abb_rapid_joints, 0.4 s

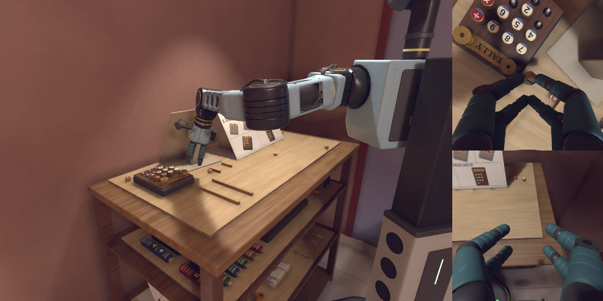R joints 105 84 -118 134 -123 30 -59, 481 -192 149, 65 46 -61, 58 -82 0, 49, tips 19 -32 131, 19 32 131, -19 32 131, -19 -32 131. L joints 96 126 -101 117 -106 74 -23, 269 593 87, 18 21 -96, 95 -30 11, 13, tips 18 17 130, 19 -12 131, -19 -4 131, -19 7 131. Torso joints 745. Base. Camera -587 682 418, 92 -21 -33, -23 -97 0
T_ROB_R: MoveAbsJ [104.9,83.8,-118.3,134.1,-123.5,30.0,-58.5], vmax, fine, tool0;
T_ROB_R: g_MoveTo 48.5;
T_ROB_R: Set_thumb [18.6,-32.4,130.7];
T_ROB_R: Set_index [18.6,32.3,131.3];
T_ROB_R: Set_middle [-18.6,31.8,131.1];
T_ROB_R: Set_ring [-18.6,-31.5,130.7];
T_ROB_L: MoveAbsJ [95.6,125.7,-100.9,116.8,-106.5,74.0,-23.2], vmax, fine, tool0;
T_ROB_L: g_MoveTo 13.0;
T_ROB_L: Set_thumb [18.2,17.5,130.1];
T_ROB_L: Set_index [18.6,-11.7,130.6];
T_ROB_L: Set_middle [-18.6,-3.8,130.5];
T_ROB_L: Set_ring [-18.6,6.9,130.5];
Set_torso [744.9];
Set_base [0.0,0.0,0.0];

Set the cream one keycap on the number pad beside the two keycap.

T_ROB_R: MoveAbsJ [105.0,83.8,-118.3,134.1,-123.3,30.1,-58.6], vmax, fine, tool0;
T_ROB_R: g_MoveTo 48.1;
T_ROB_R: Set_index [18.6,32.4,131.2];
T_ROB_R: Set_middle [-18.6,31.9,131.0];
T_ROB_R: Set_ring [-18.6,-32.3,130.7];
T_ROB_L: MoveAbsJ [105.1,120.1,-101.9,90.4,-92.6,72.5,6.4], vmax, fine, tool0;
T_ROB_L: g_MoveTo 0.0;
T_ROB_L: Set_thumb [18.2,7.2,126.6];
T_ROB_L: Set_index [17.6,6.3,122.6];
T_ROB_L: Set_middle [-18.6,14.0,120.7];
T_ROB_L: Set_ring [-18.6,-10.4,121.6];
